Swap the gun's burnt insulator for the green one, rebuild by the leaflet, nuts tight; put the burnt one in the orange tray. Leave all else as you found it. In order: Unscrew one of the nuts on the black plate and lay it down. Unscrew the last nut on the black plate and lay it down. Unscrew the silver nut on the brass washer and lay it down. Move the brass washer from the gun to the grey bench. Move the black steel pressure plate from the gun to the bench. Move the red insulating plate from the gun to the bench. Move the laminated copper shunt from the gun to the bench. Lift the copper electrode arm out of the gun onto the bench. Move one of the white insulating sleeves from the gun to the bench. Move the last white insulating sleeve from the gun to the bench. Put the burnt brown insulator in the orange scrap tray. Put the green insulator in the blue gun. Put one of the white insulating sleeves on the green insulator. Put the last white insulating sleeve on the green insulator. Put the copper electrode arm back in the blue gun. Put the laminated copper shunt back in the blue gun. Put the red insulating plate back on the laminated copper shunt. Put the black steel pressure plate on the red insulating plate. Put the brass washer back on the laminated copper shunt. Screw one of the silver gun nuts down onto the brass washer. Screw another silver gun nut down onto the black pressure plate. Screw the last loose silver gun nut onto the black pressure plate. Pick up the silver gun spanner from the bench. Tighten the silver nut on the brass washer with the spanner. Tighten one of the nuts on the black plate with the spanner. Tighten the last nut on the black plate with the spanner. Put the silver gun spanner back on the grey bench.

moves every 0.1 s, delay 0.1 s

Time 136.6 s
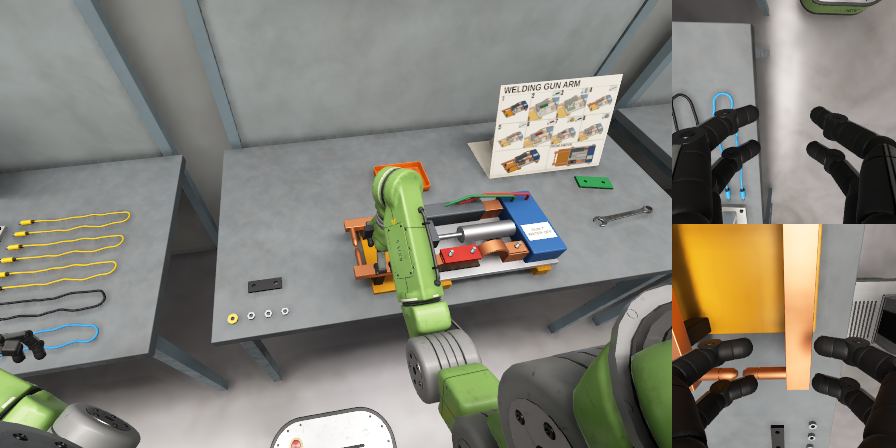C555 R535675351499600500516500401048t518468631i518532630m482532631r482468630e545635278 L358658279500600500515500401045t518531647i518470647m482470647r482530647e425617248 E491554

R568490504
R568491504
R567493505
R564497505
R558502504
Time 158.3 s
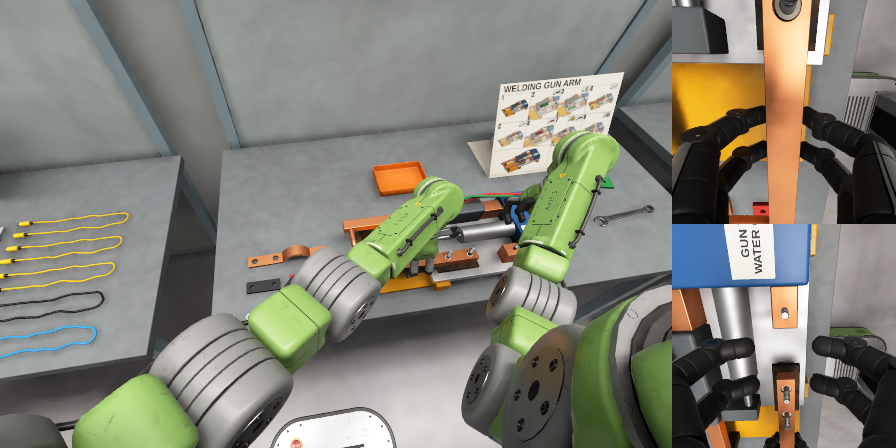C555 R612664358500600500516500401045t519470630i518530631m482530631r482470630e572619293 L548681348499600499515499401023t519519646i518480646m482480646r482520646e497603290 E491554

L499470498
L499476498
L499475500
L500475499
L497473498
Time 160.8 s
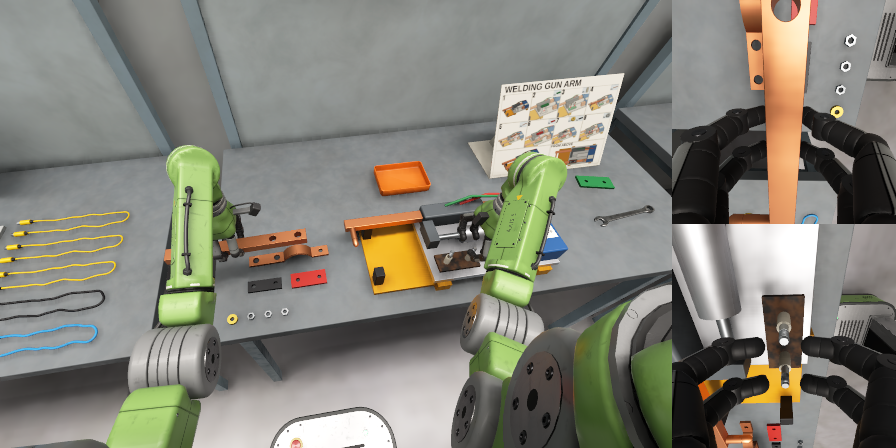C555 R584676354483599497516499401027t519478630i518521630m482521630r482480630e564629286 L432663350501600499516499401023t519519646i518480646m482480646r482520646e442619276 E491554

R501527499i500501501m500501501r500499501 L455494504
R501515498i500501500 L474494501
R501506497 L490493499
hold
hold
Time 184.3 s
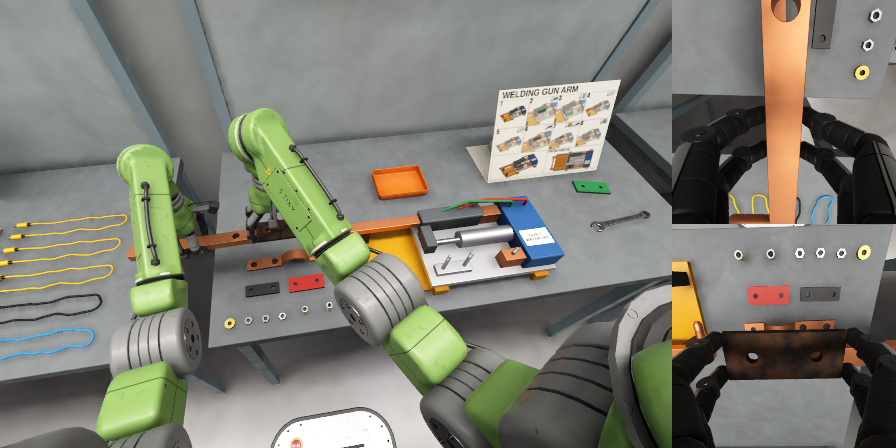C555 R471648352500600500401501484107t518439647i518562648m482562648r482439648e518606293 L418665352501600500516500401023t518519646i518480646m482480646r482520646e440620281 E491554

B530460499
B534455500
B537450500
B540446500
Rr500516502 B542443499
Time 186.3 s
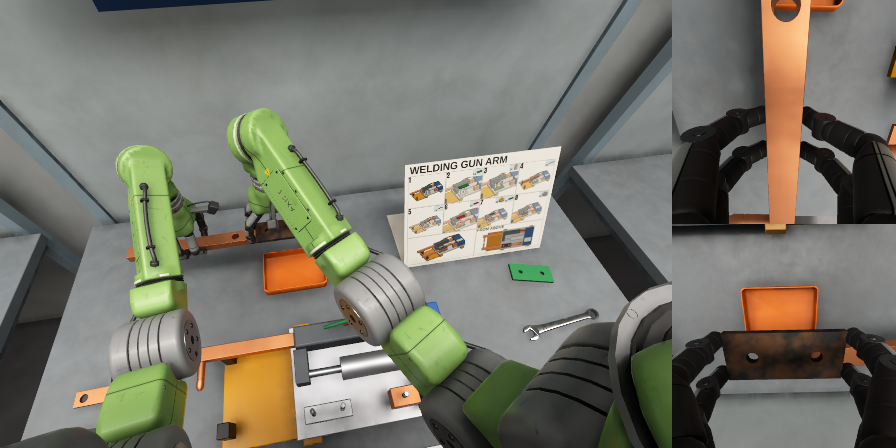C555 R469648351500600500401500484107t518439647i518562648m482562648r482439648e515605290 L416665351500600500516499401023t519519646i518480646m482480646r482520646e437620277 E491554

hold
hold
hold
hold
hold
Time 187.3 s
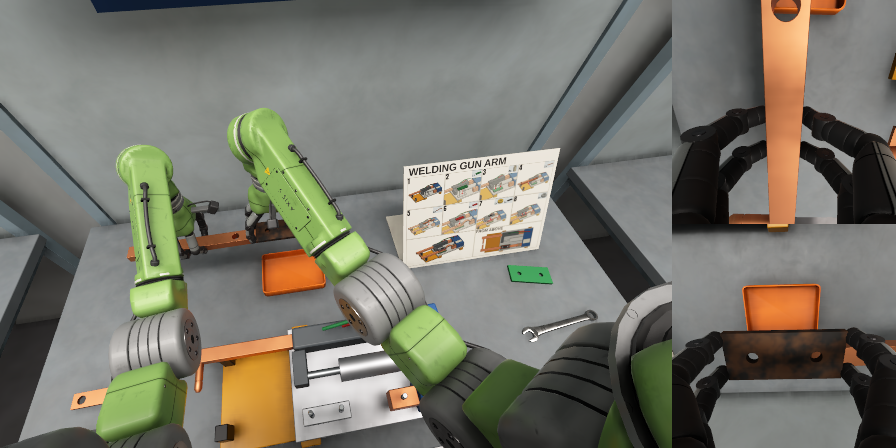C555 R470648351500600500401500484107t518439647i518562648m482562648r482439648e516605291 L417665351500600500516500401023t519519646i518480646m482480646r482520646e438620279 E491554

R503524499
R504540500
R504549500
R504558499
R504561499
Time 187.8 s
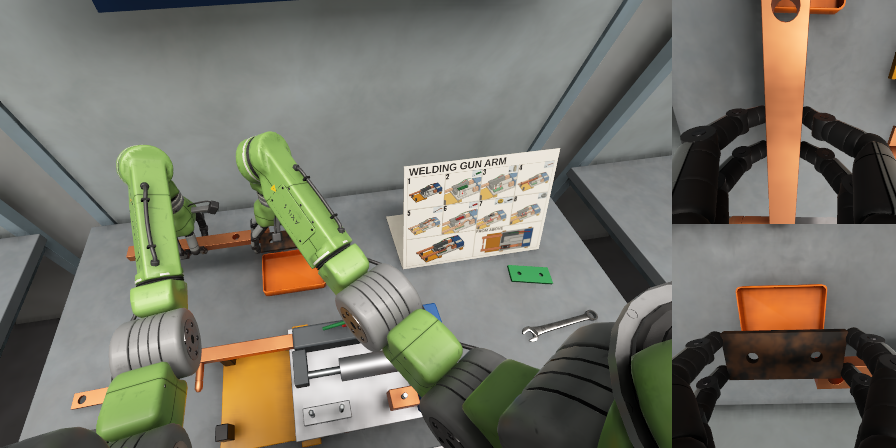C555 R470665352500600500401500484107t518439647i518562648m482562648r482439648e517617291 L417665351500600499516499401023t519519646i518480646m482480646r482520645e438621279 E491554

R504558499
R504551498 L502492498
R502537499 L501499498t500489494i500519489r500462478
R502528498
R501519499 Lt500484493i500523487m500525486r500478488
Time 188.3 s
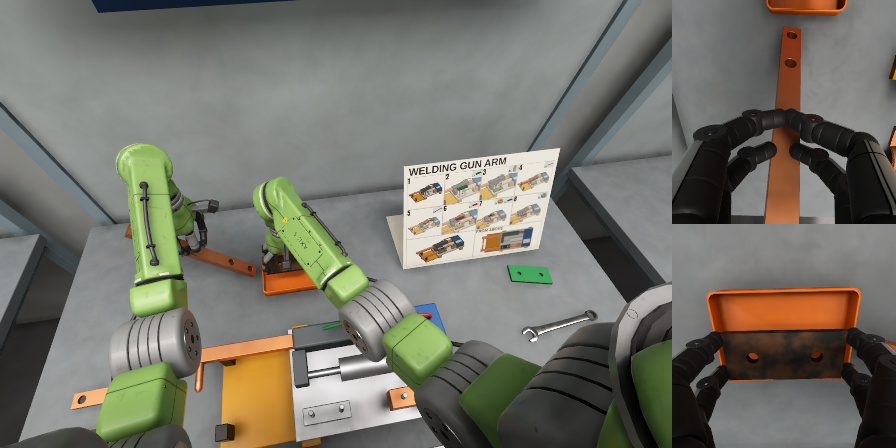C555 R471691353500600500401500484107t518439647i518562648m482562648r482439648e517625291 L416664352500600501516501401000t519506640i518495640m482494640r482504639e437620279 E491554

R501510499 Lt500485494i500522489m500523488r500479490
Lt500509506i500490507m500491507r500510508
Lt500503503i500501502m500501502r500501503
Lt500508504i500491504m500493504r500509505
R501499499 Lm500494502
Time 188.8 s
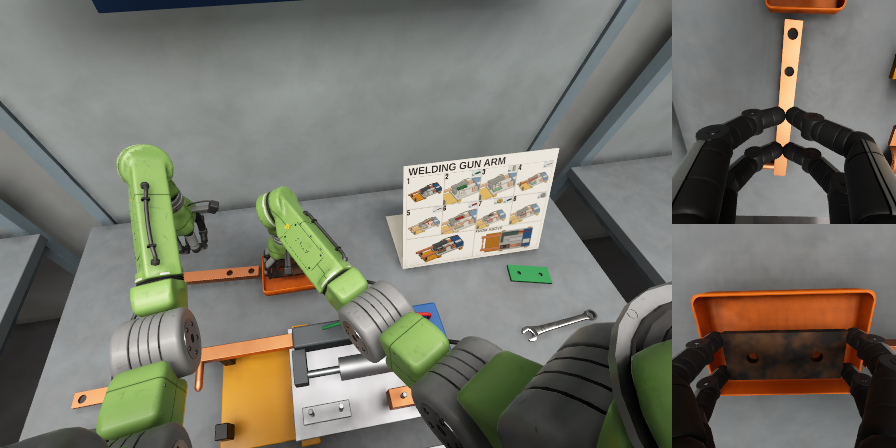C555 R471695353500600500401500484107t518439647i518562648m482562648r482439648e517625291 L416665352500600500516500401001t519510645i518493644m482492645r482507644e437620279 E491554

R501504498 L498503498t500510501i500488502m500488502r500512502
R501511498 L493511498500501500500t500513500i500486501m500486501r500514501
R500517498 L489517497t500516500i500483500m500484500r500517500
R500518500t500507501i500488501m500487502r500514502 L488518497500501500500t500511500m500488500
R500513499t500503501i500495501m500494501r500506501 L488518497i500493500
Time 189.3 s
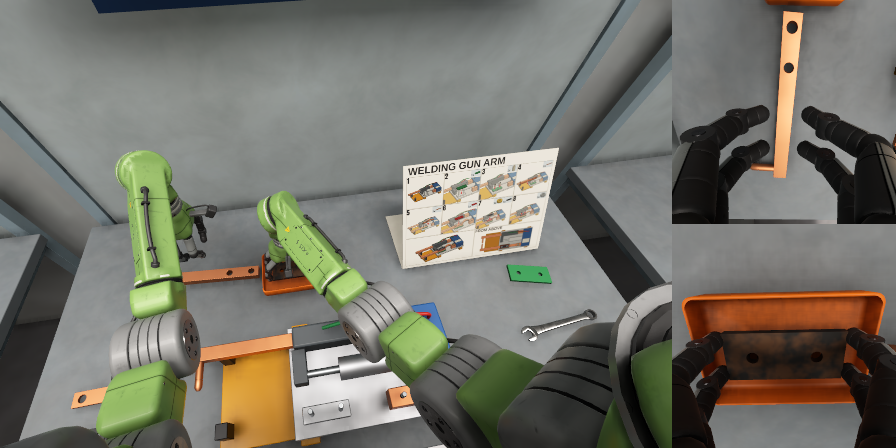C555 R470699353500600500401500484107t518439647i518562648m482562648r482439648e517626292 L414669352500600500515500401033t519525647i518476647m482476647r482524647e436622280 E491554

Rt500499500i500501500m500501500r500499500 L489518496501502501500
Rt500499500 L489517496
Rt500499500i500501500m500502500r500499500 L489517496500502500500
R502499499t500498500i500502500m500502500r500498500 L489518496
Rt500498500 L489519496500501500500
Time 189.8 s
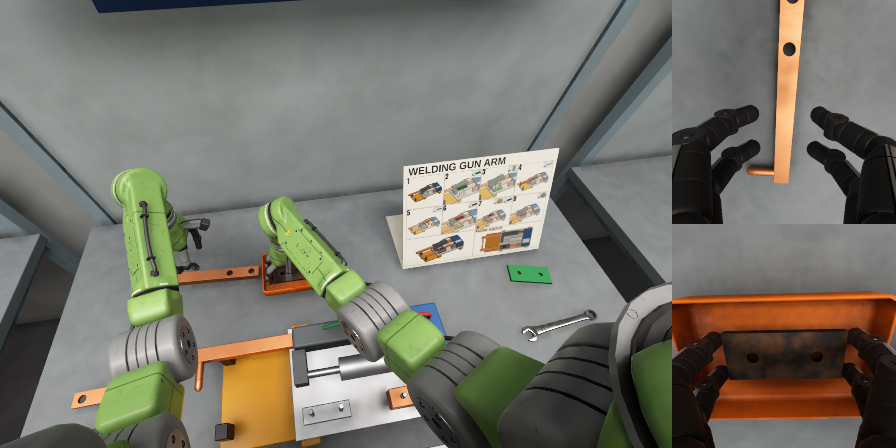C555 R470703353500600500401500484111t518437647i518564648m482564648r482437648e516626292 L407679350500600500512500401045t519531647i518470647m482469647r482531647e434626279 E491554

Rt500497500i500502500 L490519497501501501500
Rt500497500r500498500 L492519498501502501500
Ri500500499m500501499r500498499 L494518498
Rt500499499i500500499r500498499 L496517498
Ri500501499 L498517498
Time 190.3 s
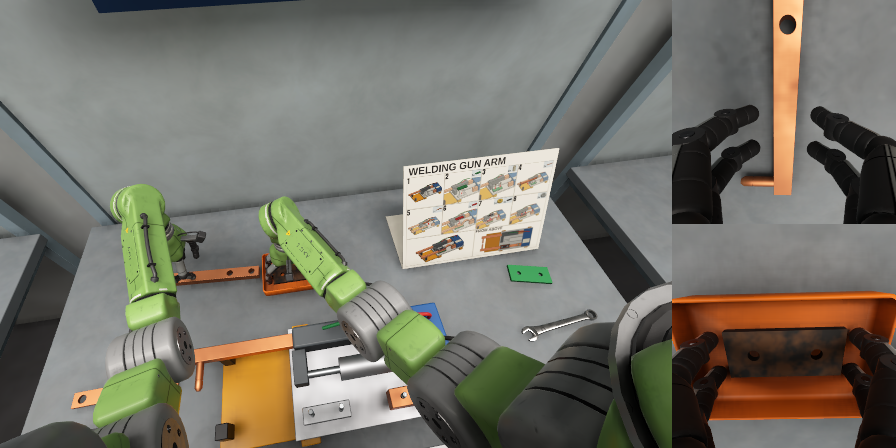C555 R471703353500600500401500484118t518433647i518566647m482566647r482434647e517626292 L402690349500600500510500401045t519531647i518470647m482469647r482531647e432629278 E491554

Rm500501500 L500517498
L500517499
L501517499
L501517499
L502516499
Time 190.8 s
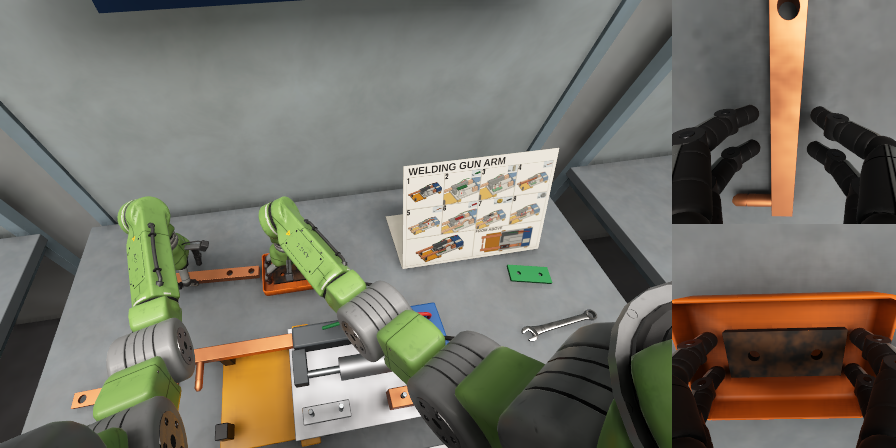C555 R471703353500600500401500484119t518433646i518567647m482567647r482433647e517626292 L401699349500600500510500401045t519531647i518470647m482469647r482531647e432630278 E491554

L502511499
L501504499
hold
Lt500499500i500501500m500501500r500499500
Lt500493500i500507500m500507500r500493500
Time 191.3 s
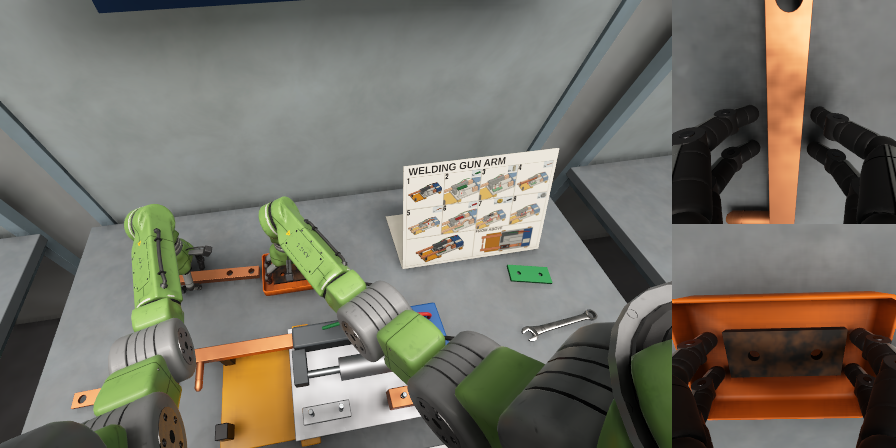C555 R471703353500600500401500484119t518433646i518567647m482567647r482433647e517626292 L401704349500600500510500401045t519531647i518470647m482469647r482531647e432631278 E491554

Lt500488500i500512500m500512500r500488500
Lt500488500i500512500m500512500r500488500
Lt500492500m500509500r500491500
Lt500491496i500513495m500513495r500487495
Lt500480490i500529486m500529485r500472486
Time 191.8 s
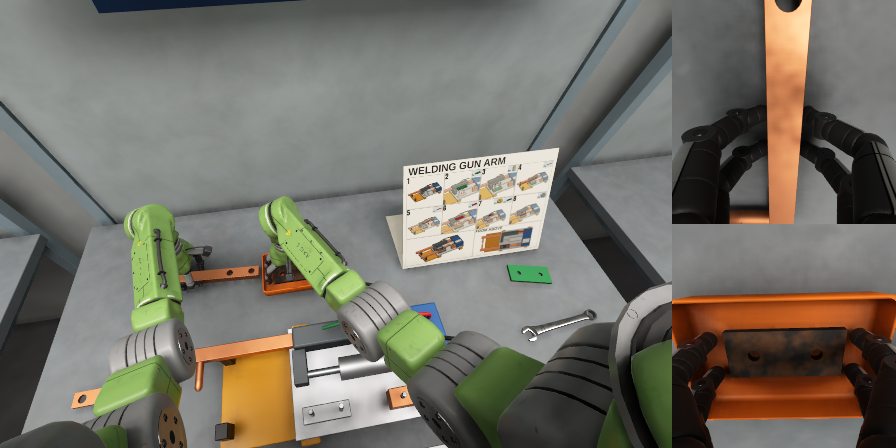C555 R471703353500600500401500484119t518433646i518567647m482567647r482433647e516626292 L401703349500600500510500401025t519521647i518479647m482479647r482521647e432631279 E491554

Lt500471484i500540476m500540475r500460476
Lm500539477r500461477
Lt500473486i500538478r500462478
Lm500538478
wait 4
L502497500
hold
hold
R501485499 L502491500
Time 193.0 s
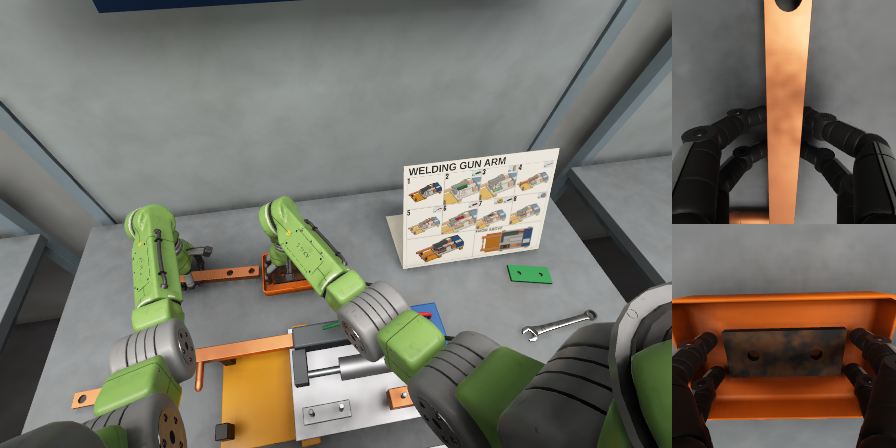C555 R471703353500600500401500484119t518433646i518567647m482567647r482433647e517626292 L401704349500600500510500400023t519520646i518480646m482481646r482520646e432631278 E491554

R501470499 L502485500
R501456499 L501474500
R503449498 L501464500
R502444497 L502459499
R502444497 L503451499
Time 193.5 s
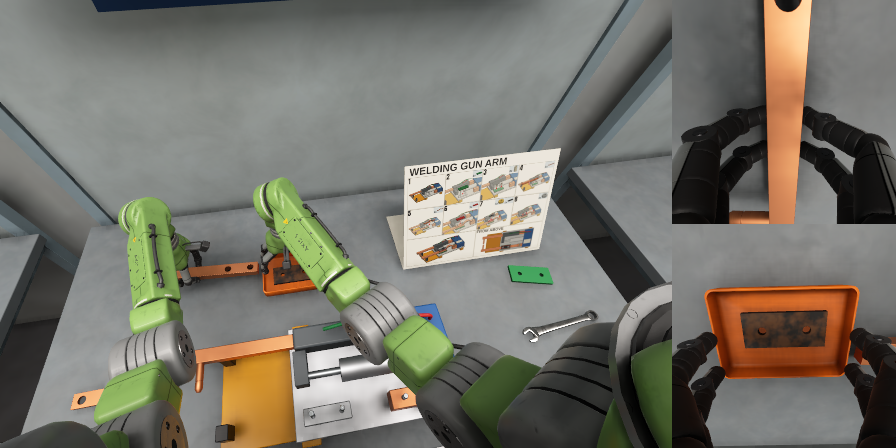C555 R471682352500600501401500484119t518432646i518567647m482567647r482433647e518623289 L402694348500600500510500401023t519520646i518480646m482481646r482520646e433629276 E491554

R501445498 L507448500500499500500
R502445499 L511448501500498500500e502490505
R504443499e496484507 L516452500500497500500e503491505
R509441499e495493508 L518451501500497500500e504486506
R530455498499502500500 L517455501500497500500
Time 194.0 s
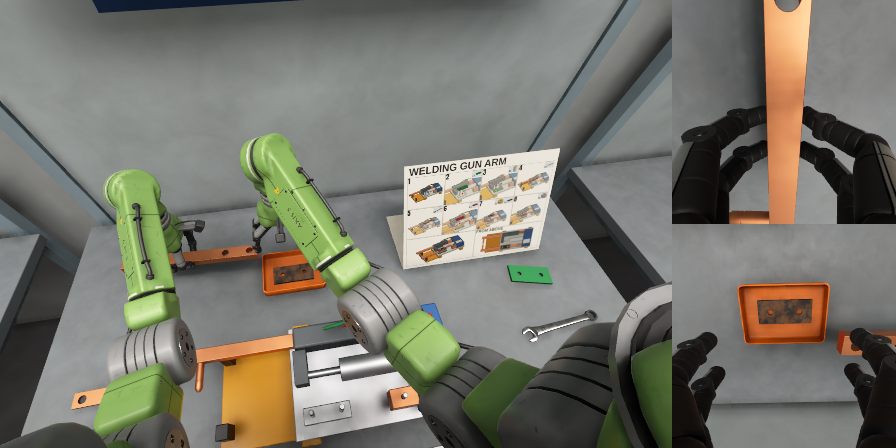C555 R472657352499600501401500484119t518432646i518567647m482567647r482433647e517616291 L407674349500600500513500401023t519520646i518480646m482481646r482520646e434626277 E491554

R553474498499503500500 L514462500500497500500
R569490497499503499500 L509475499
R573496497499503499500
R574499498499503499500
R573500498499503499500
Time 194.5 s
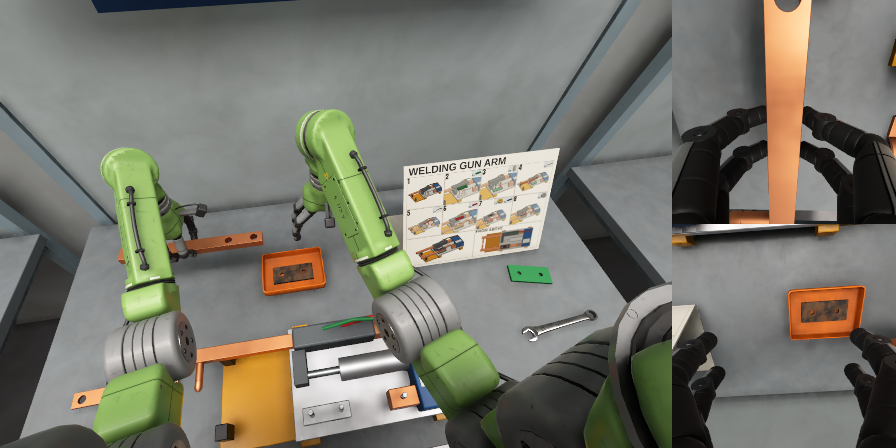C555 R503647352499600501401499489119t518432646i518567647m482567647r482433647e532613286 L411664349500600500516500401023t519520646i518480646m482481646r482520646e435621278 E491554

R572500498499503499500
R573500498499503499500
R573499497500503499500
R574499497500503499500
R574499497500503499500
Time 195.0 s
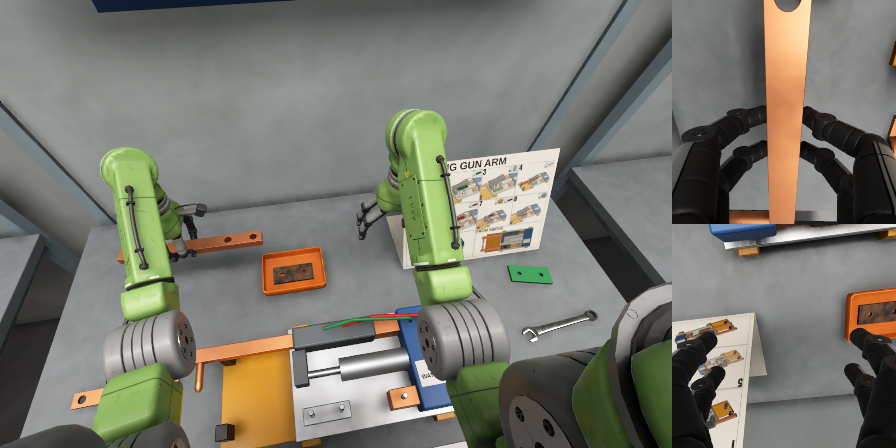C555 R539647352499600500400499494119t518432646i518567647m482567647r482433647e546612279 L411664349500600500516500401023t519520646i518480646m482481646r482520646e435621278 E491554

R574500497500503499500
R573500497500503499500 L502494499
R573500498500503499500e521488505 Le500498503
R573499498500503499500
R573499498500503499500
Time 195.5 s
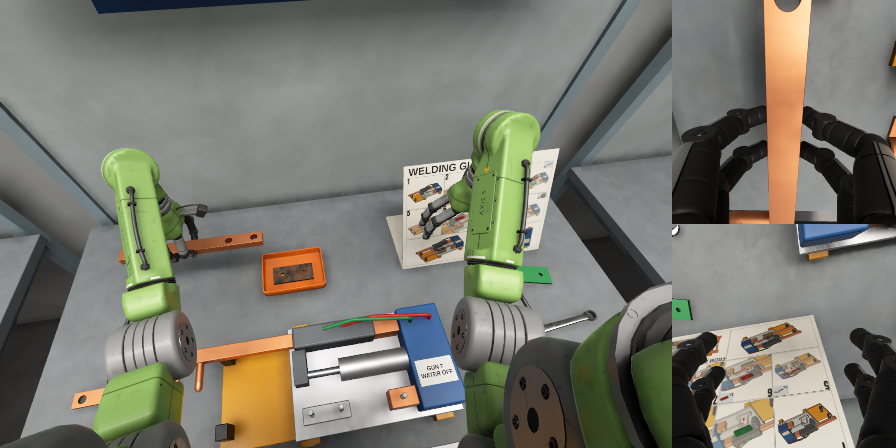C555 R575648352499600500400499499119t518432646i518567647m482567647r482433647e556609280 L411665349500600500516500401023t519520646i518480646m482481646r482520646e435622278 E491554

R573500497500503499500
R574499497500503499500
R574499497501503499500
R573499497501503499500
R572499497501503499500e536488517 Le499498503
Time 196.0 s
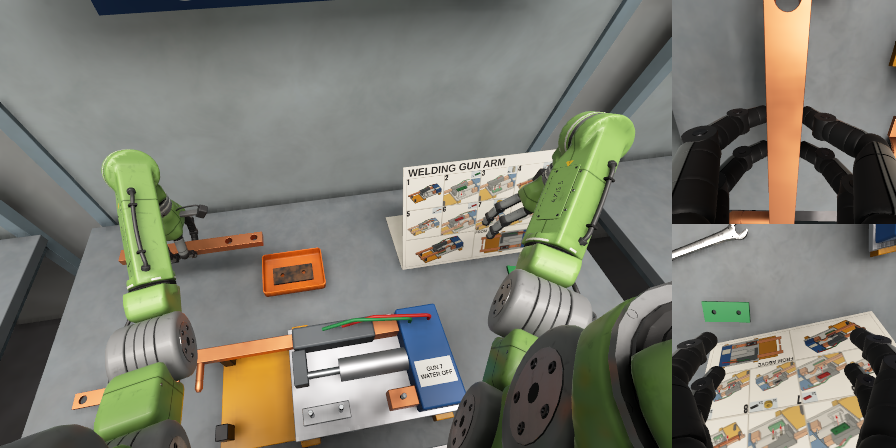C555 R607649351499600500400499503119t518432646i518567647m482567647r482433647e568607286 L411665349500600500516500401023t519520646i518480646m482481646r482520646e435622278 E491554

R570498497501503499500
R559498497501503498500
R545498497
R525499497
R510498497501501499500
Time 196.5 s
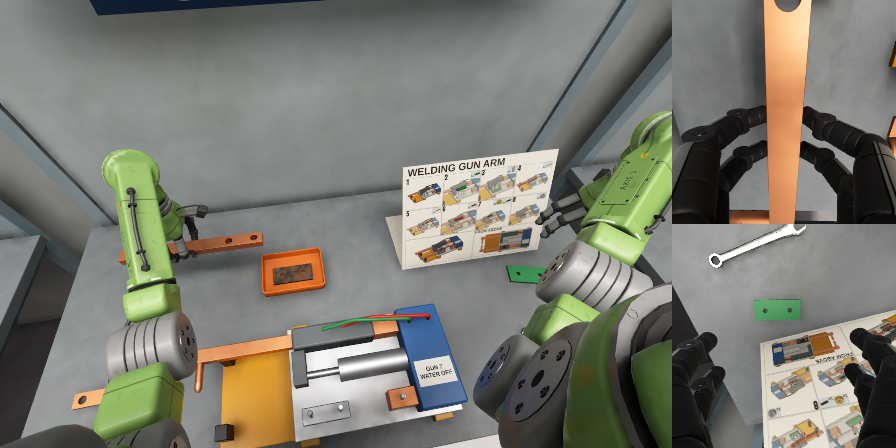C555 R636648351499600500400499507119t518432646i518567647m482567647r482433647e586600294 L410665349500600500516500401023t519520646i518480646m482481646r482520646e434622278 E491554

R501498497
hold
hold
hold
R501511498t500498500i500502500m500502500r500498500
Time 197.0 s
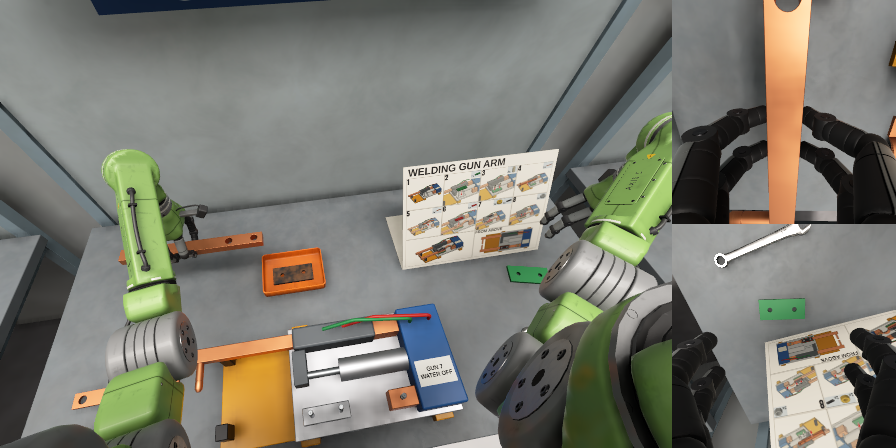C555 R637648351500600500400500508119t518432646i518567647m482567647r482433647e587600294 L411665349500600500516500401023t519520646i518480646m482481646r482520646e435622278 E491554

R501523498
R501538498r500498500
R501548499
R501556499
R502558499
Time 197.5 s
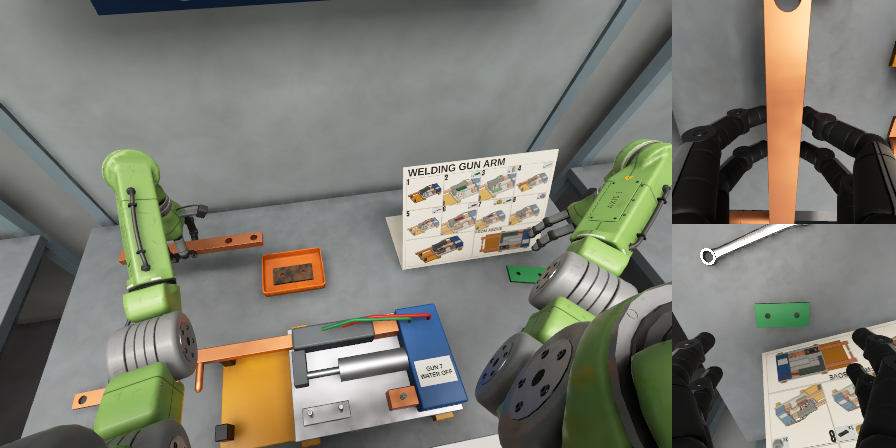C555 R637665351500600499400500508123t518430646i518569647m482569647r482430646e586608293 L411665349500600500516500401023t519520646i518480646m482481646r482520646e435622278 E491554

R502557499
R501553499
R501542499
R501531498
R501516498
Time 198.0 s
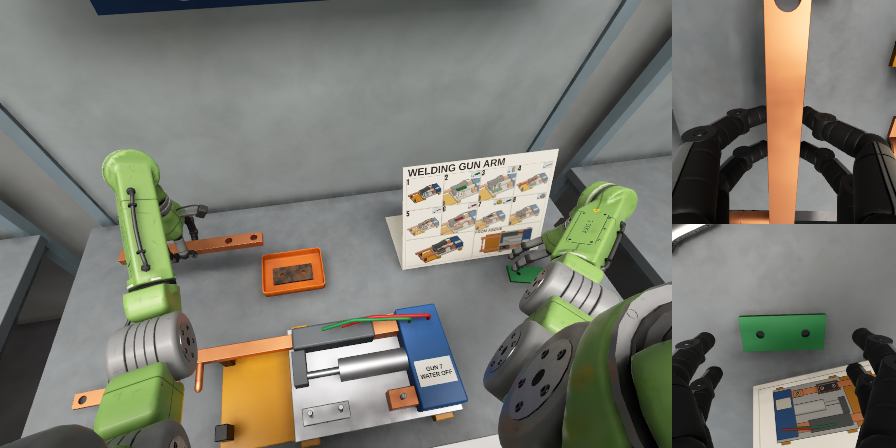C555 R638693352499600499400499508123t518430646i518569647m482569647r482430646e587617294 L411665349500600500516500401023t519520646i518480646m482481646r482520646e435622278 E491554

hold
hold
hold
hold
hold
R499499498
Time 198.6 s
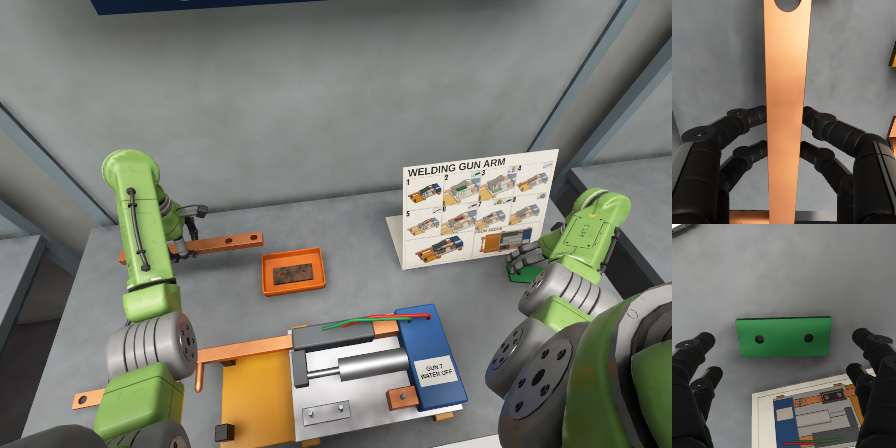C555 R638695352500600500400500508123t518430646i518569647m482569647r482430646e587618294 L411665349500600500516500401023t519520646i518480646m482481646r482520646e435622278 E491554

hold
hold
hold
R500506497
R501513497
R500517497
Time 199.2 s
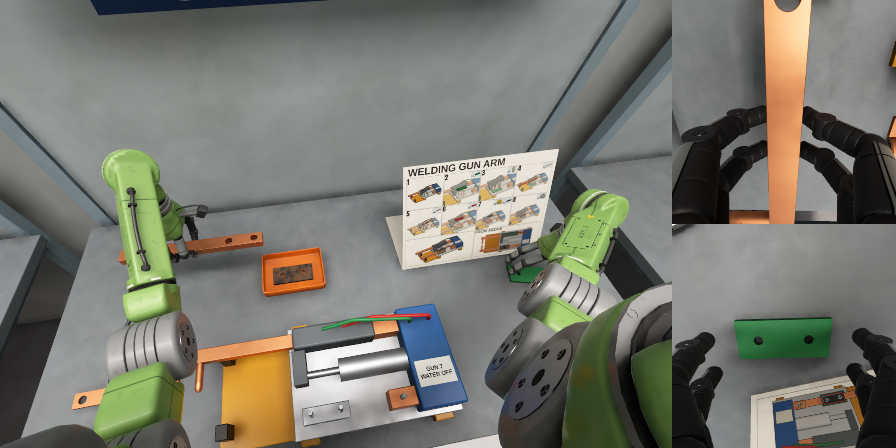C555 R638698351500600500400500508123t518430646i518569647m482569647r482430646e588618294 L411665349500600500516500401023t519520646i518480646m482481646r482520646e435622278 E491554

R501515499
R500516498
R500513498
R499508498
hold
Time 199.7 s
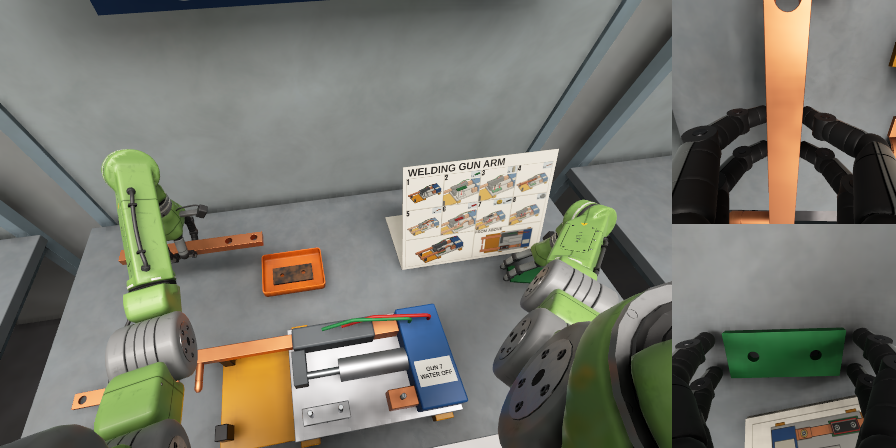C555 R638705351500600500400500508123t518430646i518569647m482569647r482430646e589618296 L411665349500600500516500401023t519520646i518480646m482481646r482520646e435622278 E491554

R500499498
Rt500504500i500497500m500498500r500503500
Rt500510500i500491500m500492500r500509500
Rt500507501i500498501m500497501r500503501
Rt500504501i500493502m500493502r500507502
Rt500507502i500487503m500487503r500512503
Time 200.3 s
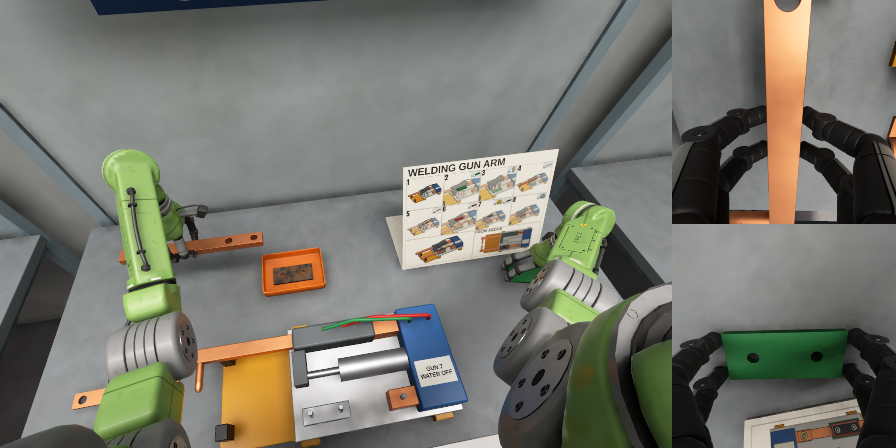C555 R638705352500600500400500508111t518438647i518565647m482565647r482436647e589618296 L411665349500600500516500401023t519520646i518480646m482481646r482520646e435622278 E491554

Rt500509502i500483503m500483503r500516503
Ri500485502m500486502r500514502
R500499498t500510501
R500493498
R500483498
R500468498 L500493498
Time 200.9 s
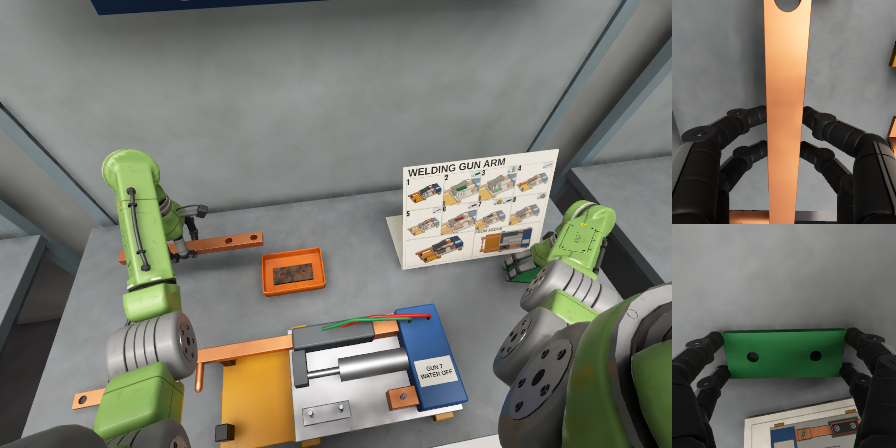C555 R638703351500600500400500508107t518439647i518562648m482562648r482439648e588618295 L411665349500600500516500401023t519520646i518480646m482481646r482520646e435622278 E491554

R500455498
R500448498
R500445498
R499445498
R495447498499499501500
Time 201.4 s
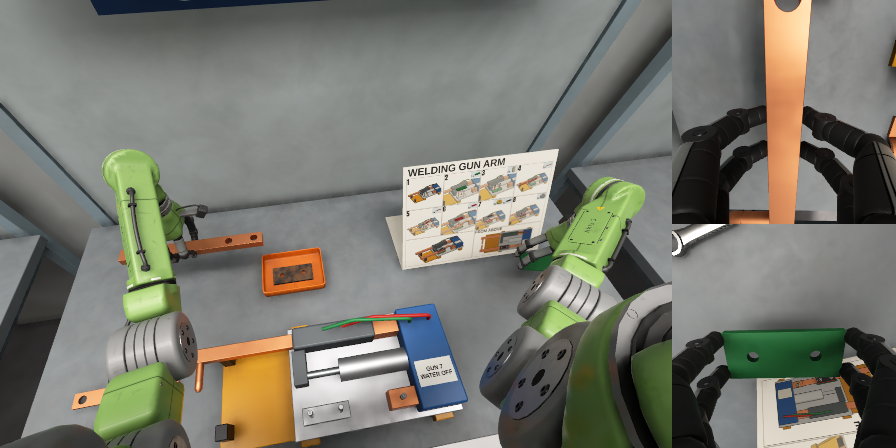C555 R638680351501600501400501508107t518439647i518562648m482562648r482439648e586615293 L411665349500600500516500401023t519520646i518480646m482481646r482520646e435622278 E491554

R476459499499497501500
R455474499499495501500
R437488498499493501500
R431495498499492501500
R428499498499492501500
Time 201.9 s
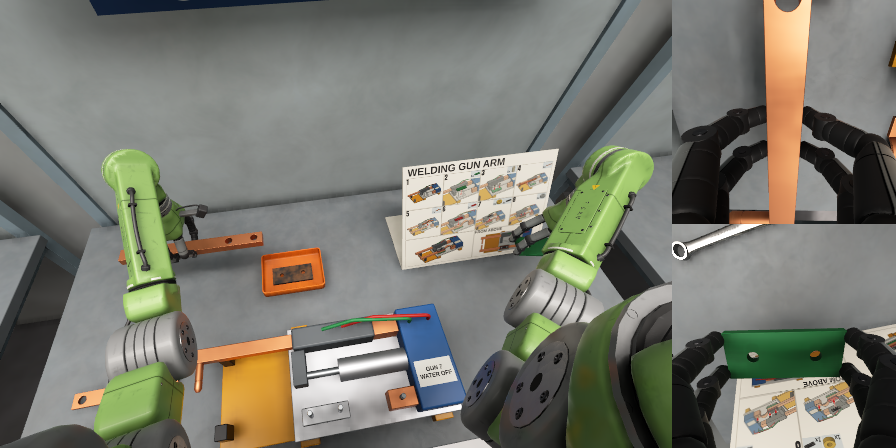C555 R618666351501600500400501500107t518439647i518562648m482562648r482439648e572617287 L410665349500600500516500401023t519520646i518480646m482481646r482520646e435622278 E491554

R429499498500492501500
R430499498500492501500
R434500498500493501500
R446500498499494501500
R460500498499496501500
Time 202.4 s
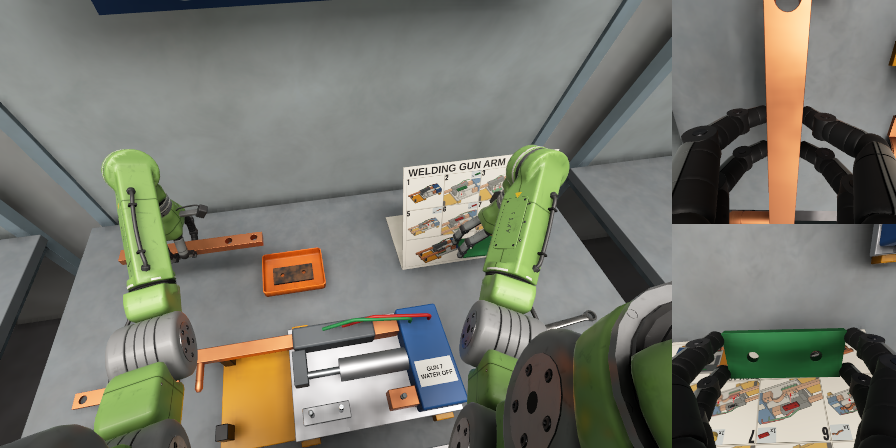C555 R584666352501600501401501487107t518439647i518562648m482562648r482439648e558622280 L411665349500600500516500401023t519520646i518480646m482481646r482520646e435622278 E491554

R479499499500498501500
hold
hold
hold
R501499498500500501500
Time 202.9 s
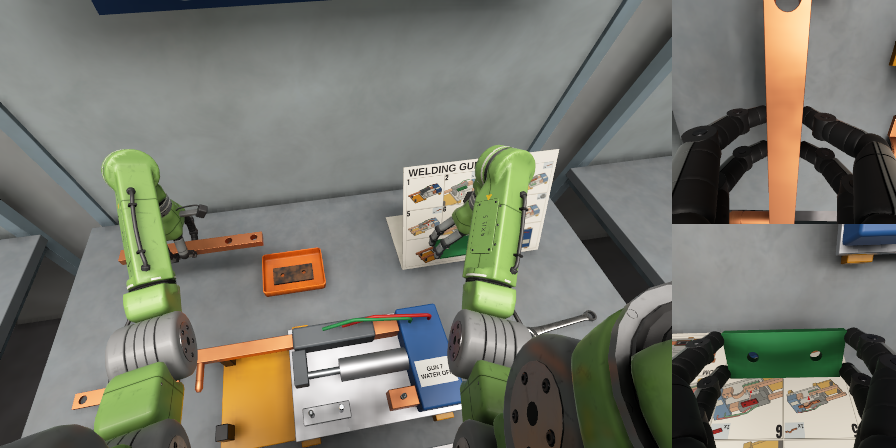C555 R576666352501600500401501484107t518439647i518562648m482562648r482439648e556622279 L411665349500600500516500401023t519520646i518480646m482481646r482520646e435622278 E491554

hold
B499502500
B495506500
B490513500
B484521500
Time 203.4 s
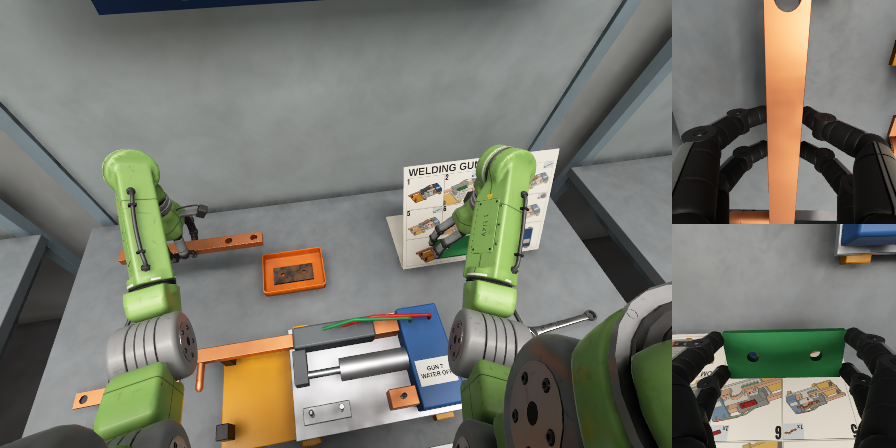C555 R575666351500600500401500484107t518439647i518562648m482562648r482439648e555622278 L410665349500600500516500401023t519520646i518480646m482480646r482520646e434622277 E491554

B478528500
B473535500
B469540500
B465546500
B461550500
